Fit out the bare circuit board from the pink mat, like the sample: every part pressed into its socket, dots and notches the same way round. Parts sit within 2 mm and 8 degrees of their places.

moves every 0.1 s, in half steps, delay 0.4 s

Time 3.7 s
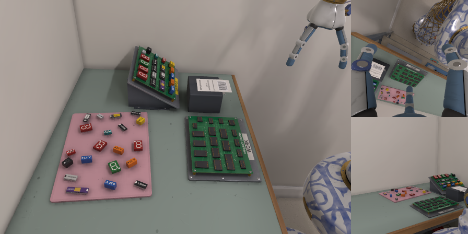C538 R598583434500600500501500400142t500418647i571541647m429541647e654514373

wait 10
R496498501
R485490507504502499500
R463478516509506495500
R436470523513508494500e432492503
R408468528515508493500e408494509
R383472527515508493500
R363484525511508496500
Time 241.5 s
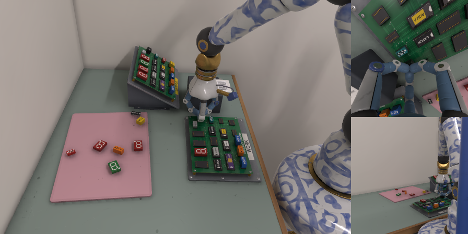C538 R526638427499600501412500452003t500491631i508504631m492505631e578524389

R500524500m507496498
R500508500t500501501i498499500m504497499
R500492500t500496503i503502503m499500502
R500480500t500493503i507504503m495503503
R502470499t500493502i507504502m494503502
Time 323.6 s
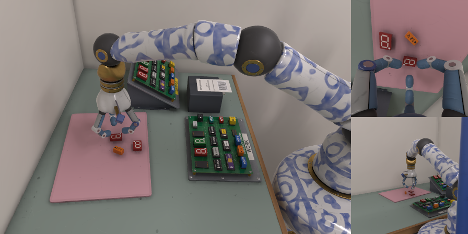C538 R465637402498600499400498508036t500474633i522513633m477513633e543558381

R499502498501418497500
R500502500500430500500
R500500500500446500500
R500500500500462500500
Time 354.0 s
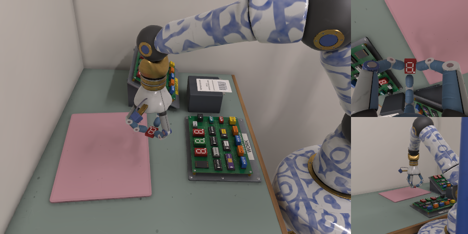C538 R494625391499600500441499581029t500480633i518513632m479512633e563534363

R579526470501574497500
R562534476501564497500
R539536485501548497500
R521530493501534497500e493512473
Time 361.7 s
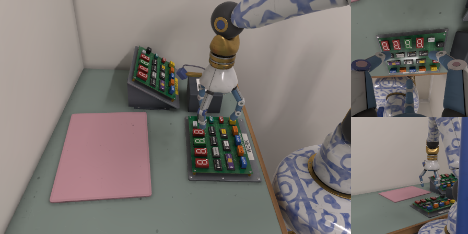C538 R531613401500600500555500583096t500445647i549528647m451528647e595517363

Rt500496500i502501500
hold
hold
hold
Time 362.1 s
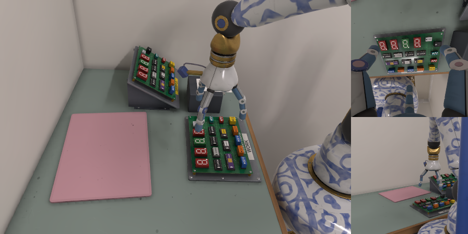C538 R531613402500600500556500583142t500422647i569540647m431540647e595517363

hold
hold
hold
hold
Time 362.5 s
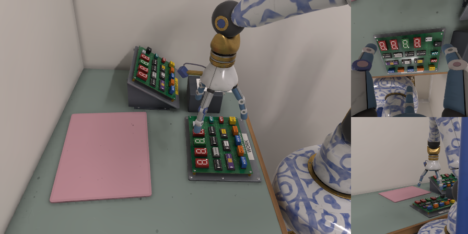C538 R531613402500600500556500583142t500418647i571541647m429541647e595517363

hold
hold
hold
hold
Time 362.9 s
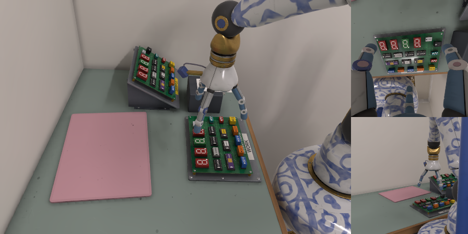C538 R531613402500600500556500583142t500418647i571541647m429541647e595517363

hold
hold
hold
hold
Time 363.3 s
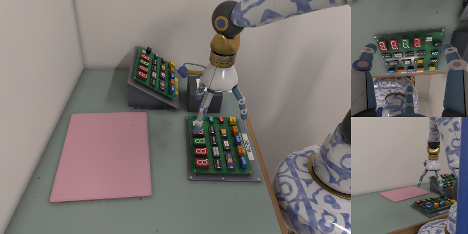C538 R531613402500600500556500583142t500418647i571541647m429541647e595517363

done
